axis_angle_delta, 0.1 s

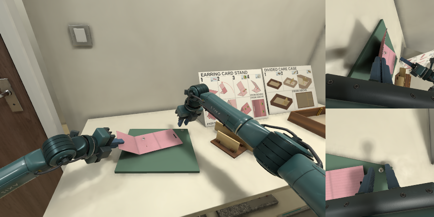R 701 -121 54, 39 17 -91, 37 -93 -1, 26. L 548 150 68, 72 -48 -50, 19 -56 81, 1. Base. Camera 121 -3 421, 90 -3 -44, -3 -100 0

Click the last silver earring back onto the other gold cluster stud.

right position: 0.0 0.1 -0.3
left position: 0.0 0.0 0.0; rotation: 0.68 0.73 0.03 0.3; gripper: 0.0
base: 0.0 0.0 0.0
